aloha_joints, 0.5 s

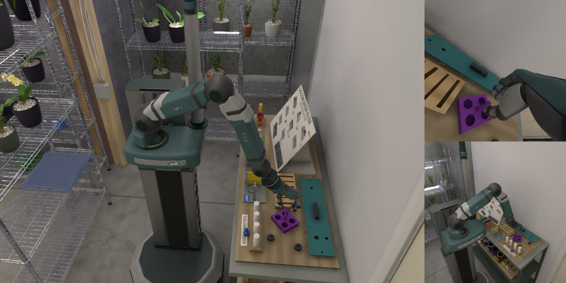R joints -78 53 107 -17 0, 165 562 116, 1 2 -100, 21 98 2, 25, tips 15 26 125, 21 67 125, 4 67 126. Torso joints 801. Base. Camera 1126 385 1236, -77 -10 -63, -10 99 -3
[-1.360, 0.920, 1.860, -0.304, -0.002, 0.27, 0.015, 0.026, 0.125, 0.021, 0.067, 0.125, 0.004, 0.067, 0.126, 0.801, 0.000, 0.000, 0.000]

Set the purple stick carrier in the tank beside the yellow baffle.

[-1.360, 0.989, 1.826, -0.342, -0.002, 0.27, 0.015, 0.027, 0.124, 0.021, 0.067, 0.125, 0.004, 0.067, 0.126, 0.801, 0.000, 0.000, 0.000]
